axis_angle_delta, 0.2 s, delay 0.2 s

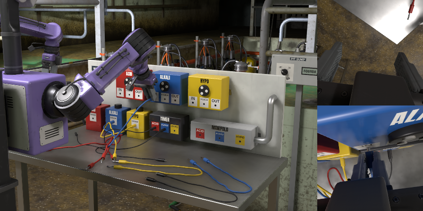R 643 -176 217, 55 0 -83, 0 -100 0, 13. L 437 231 284, -6 13 -99, -91 -42 0, 94. Base. Camera -997 -1213 610, 83 51 -22, 52 -85 0

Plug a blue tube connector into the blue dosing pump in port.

right position: 2.0 -0.1 -0.1; rotation: 0.05 -0.99 -0.09 1.4; gripper: 0.0
left position: 0.5 0.0 -0.2; rotation: -0.06 1.00 0.03 0.3
base: 0.0 0.0 0.0
